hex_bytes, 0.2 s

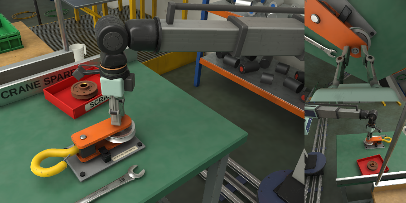R -90 483 602, 0 100 0, 16 0 99, 28. Base. Camera 581, 0 59 81, 100 0 0

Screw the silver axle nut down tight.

8027FF7F77FD7EB7F1E75800800800
